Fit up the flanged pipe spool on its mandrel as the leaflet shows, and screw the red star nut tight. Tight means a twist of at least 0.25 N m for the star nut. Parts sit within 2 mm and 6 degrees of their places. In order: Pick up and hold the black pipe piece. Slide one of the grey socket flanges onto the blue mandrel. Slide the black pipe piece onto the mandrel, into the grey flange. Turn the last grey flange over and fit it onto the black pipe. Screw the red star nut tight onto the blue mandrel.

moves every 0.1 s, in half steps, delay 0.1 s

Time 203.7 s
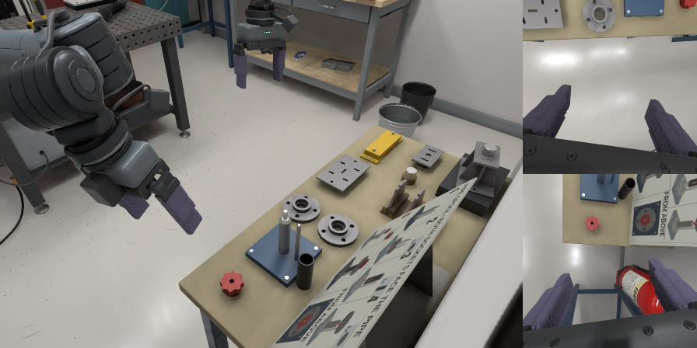C540 R469587336531595510584477452094e392546385 L501590447497599484418489444094e509498529

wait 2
Re505498486
Re508498475
Re506498473
Re506496471
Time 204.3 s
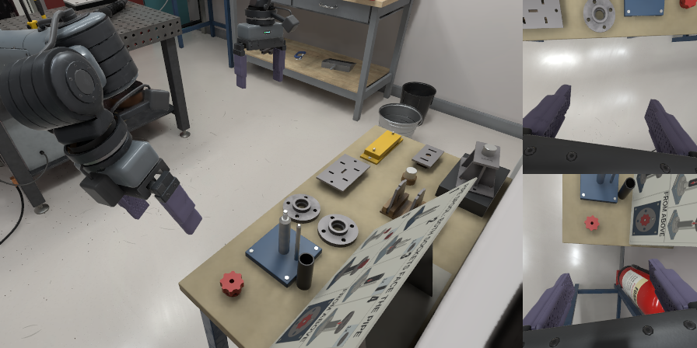C540 R469587336531595510584477452094e393546382 L501590447497599484418489444094e509498529

hold
hold
hold
hold
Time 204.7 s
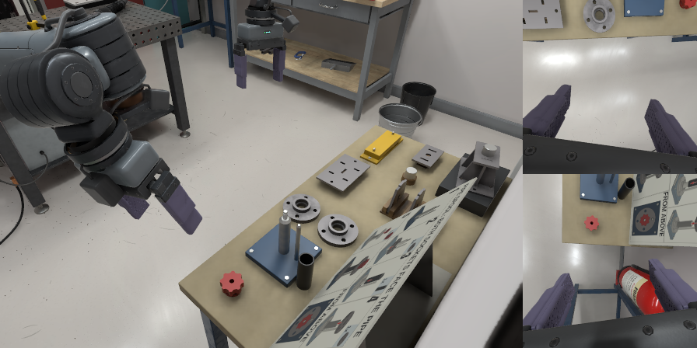C540 R469587336531595510584477452094e394546379 L501590447497599484418489444094e509498529

hold
B500505500
B499517500
B499533500
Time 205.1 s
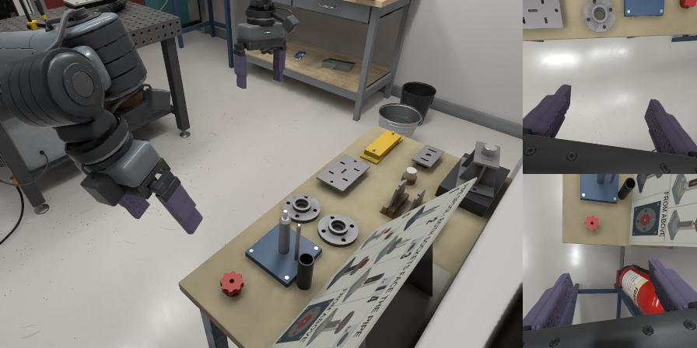C540 R470587336531595510585477452094e395546379 L502591448497599484418489444094e510498529

B498546499
B498552499
B498550499
B499543500
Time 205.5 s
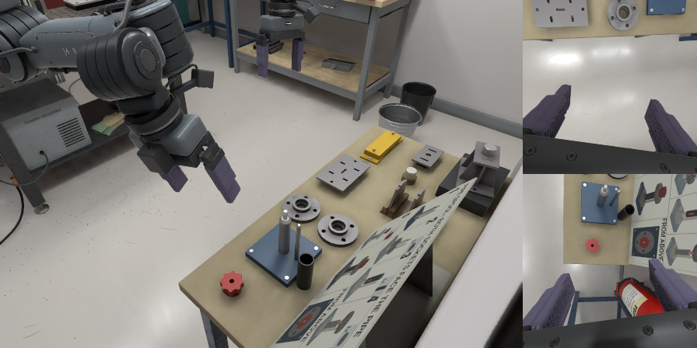C540 R483587352531595510584477451094e406546393 L516590464497599484417489445094e522498543

B499531500
B499515500
hold
hold
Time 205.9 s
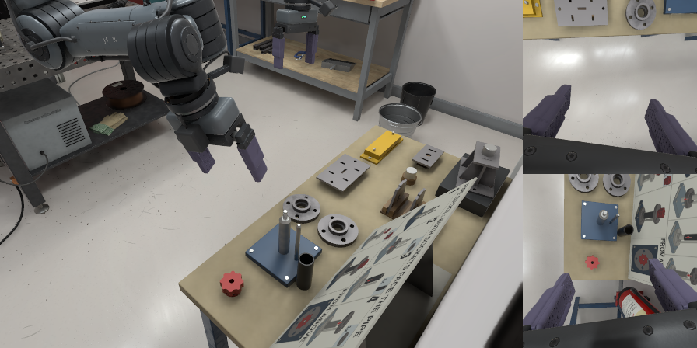C540 R491587361531595510584477451094e416546404 L523590473497599484417489445094e531497554

hold
hold
hold
hold
R500506500e500506500 L500506500
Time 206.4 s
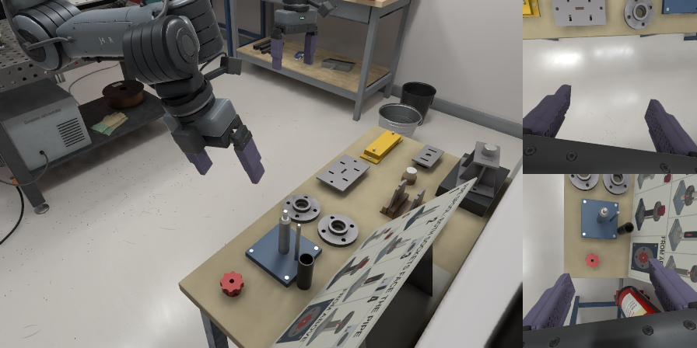C540 R490587360531595510584477451094e415546403 L523590472497599484417489445094e531498553

R500518500e500518500 L500518500e500518500
R500534500e500532502 L500534500e500532500
R500546500e507540509 L500546500e498542500
R500552500e509540515 L500550500e498546500
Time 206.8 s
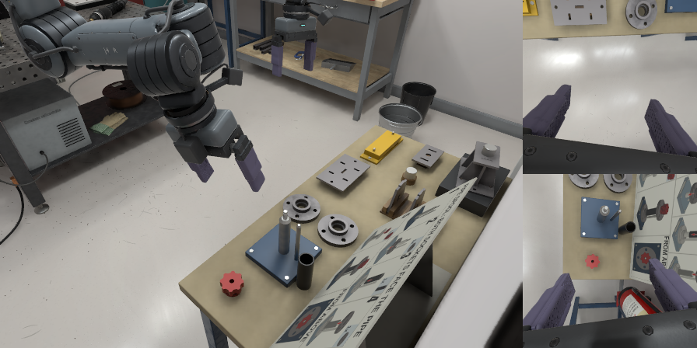C540 R490593360531595510584477451094e416549404 L523596472497599484417489445094e531502553

R500546500e507540507 L498546500e498544500
R500542500e502540502 L500542500e498542500
R500538498e498540498 L500540500e500540500
R500538500e498540496 L500538500e500538500
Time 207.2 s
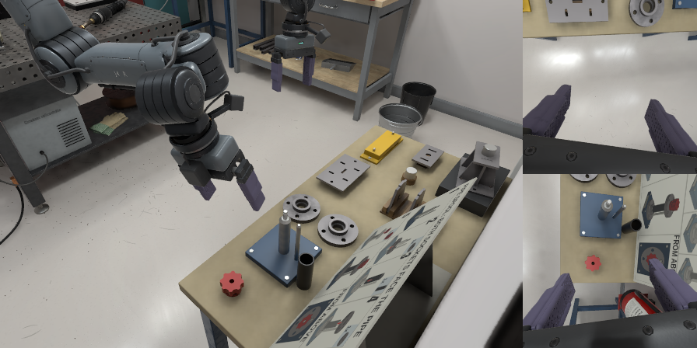C540 R490603360531595510584477451094e417558406 L523607472497599484417489445094e530512553

R500538500e498540496 L500536500e502538500
R500530500e489544485 L502530500e504534500
R500516500e486530481 L500516500e504522500
hold
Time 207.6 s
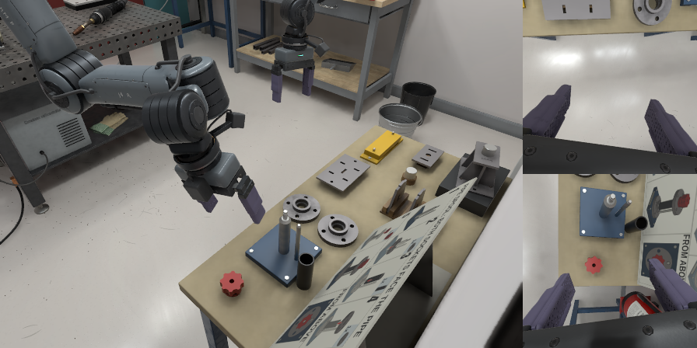C540 R490611360531595510584477451094e416568404 L523614472497599484418489445094e531520553

hold
hold
hold
R504504500488484503460e495502510 L501510486498498496468
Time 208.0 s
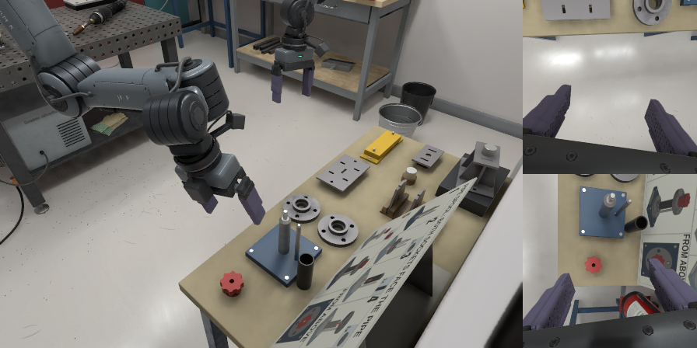C540 R490610360531595510584477451094e415569403 L523614472497599484417489445094e531521553

R508506497474466506460 L505518467493494491500
R512510495461448509460 L506528449491490485500
R517512490447430513461 L508536433488488479500
R521514488439418515500e475506492 L509544419484486475500
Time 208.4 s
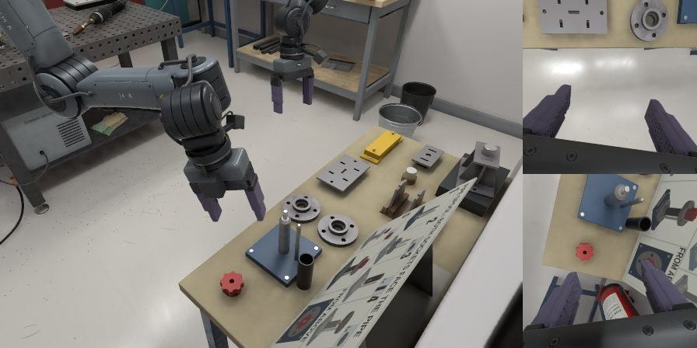C540 R493612359524597496596475486068e413570404 L524619463507598479420493441090e528527551

R523514490435412518500 L509546413482484475500
R525514492437414519500 L511544415482484475500
R525512492439420519500 L511542421482486475500
R525508492439422519500 L511542423482486475500
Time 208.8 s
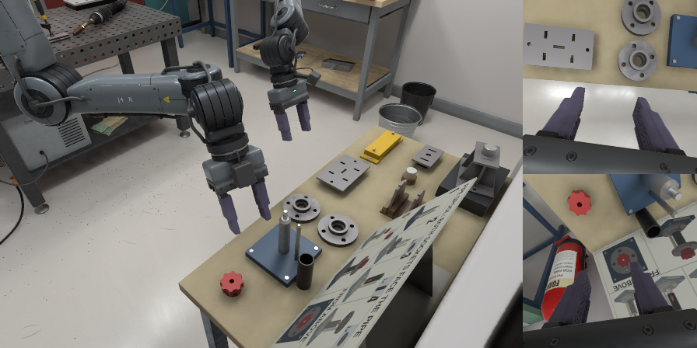C540 R498615357523591465584500555051e407571399 L526629445526591469426498432062e520543545

R527508492440420523500 L511542423480486476500
R529510491438418525500 L511546423480486476500
R532508495436418528500 L512552425478486474500
R532510497434418530500 L510554433480488476500
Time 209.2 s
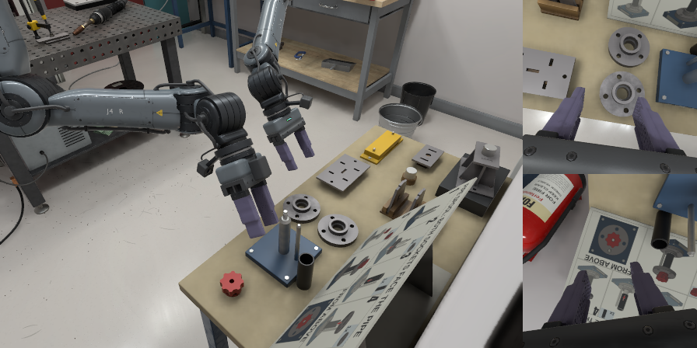C540 R504617356537574443534546582051e401569386 L528639428545580461434500425062e515555531

R532510497434416532500 L507552447484490479500
R532510499434418532500 L507544463487492485500
R532510501434420532500 L504534480491496491500
R535512505434420532500 L503520492495498494500
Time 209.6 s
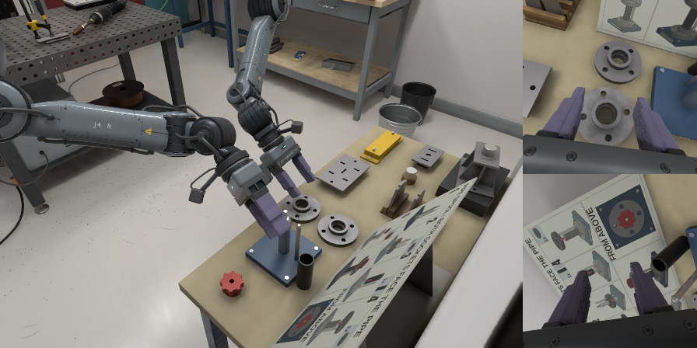C540 R512619355559555440473583549051e400564372 L529650417558569456439500421062e507565515

R535512505436422532500 L502508498
R533514505439424533500
R531514507441424533500
R529518508441424533500
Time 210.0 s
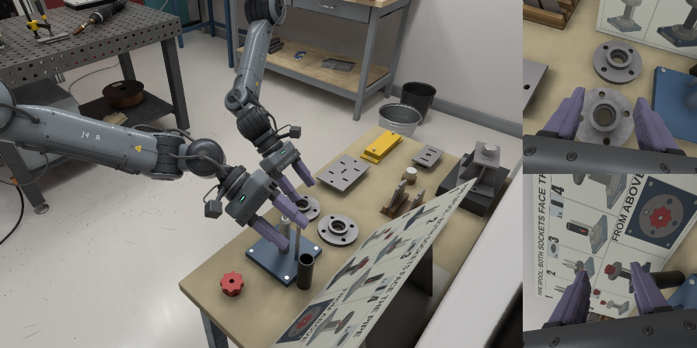C540 R519622357578546457442579479051e402556360 L529652417559567455440500420062e505566512

R525520508443424533500
R521522506447426533500
R517526507451426532500e547442460
R513530507455428534500
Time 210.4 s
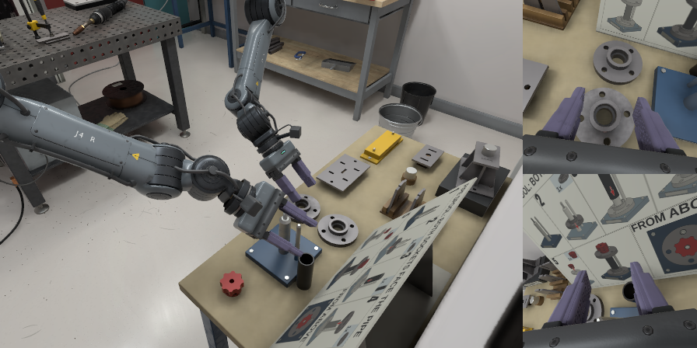C540 R524627359583554483456542421051e408546350 L529652417559567455440500420062e505566512

R510532505459430534500
R509534507465436531500
R505534506472446526500
R502530504482462520500
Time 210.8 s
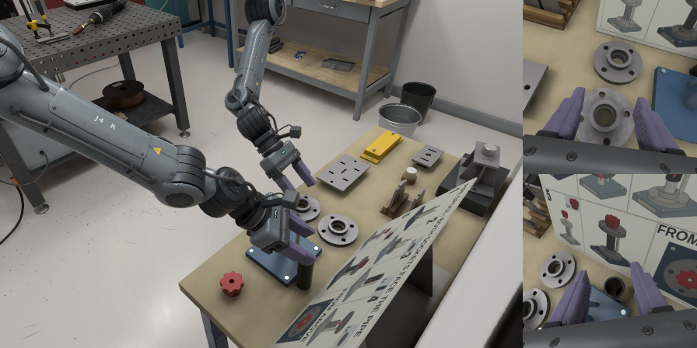C540 R526635360571570504498508400051e421535346 L530652417559567455440500420062e505566512

R502524502489476513500
R500516502495488506500
R500506500498496502500
hold
